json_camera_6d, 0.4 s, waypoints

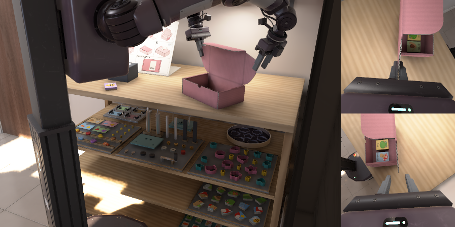R 347 -184 1245, -24 69 69, 81 -25 53, 40. L 151 -282 1511, 24 97 4, -83 23 -50, 2. Base. Camera 506, 0 -92 -40
{"right": {"position": [0.347, -0.184, 1.245], "rotation": [-0.532, -0.682, 0.502, 0.813, -0.246, 0.528], "gripper": 0.040}, "left": {"position": [0.151, -0.282, 1.511], "rotation": [0.499, -0.085, -0.862, -0.833, 0.227, -0.505], "gripper": 0.002}, "base": [0.000, 0.000, 0.000]}

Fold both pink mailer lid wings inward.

{"right": {"position": [0.331, -0.177, 1.272], "rotation": [-0.532, -0.682, 0.502, 0.813, -0.245, 0.528], "gripper": 0.040}, "left": {"position": [0.150, -0.281, 1.511], "rotation": [0.501, -0.082, -0.862, -0.832, 0.228, -0.505], "gripper": 0.001}, "base": [0.000, 0.000, 0.000]}
